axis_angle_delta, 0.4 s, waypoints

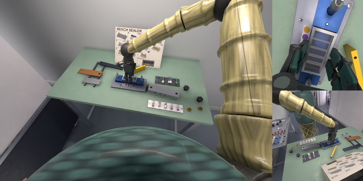R 711 13 70, -1 0 -100, 97 -24 -1, 51. Base. Head -3 54. Camera 123 -4 694, 59 -3 -81, -5 -100 0

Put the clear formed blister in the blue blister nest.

position: 0.0 0.1 -1.1; rotation: 0.39 0.07 0.92 0.7; gripper: 4.4
base: 0.0 0.0 0.0
head: 0.2 -0.2
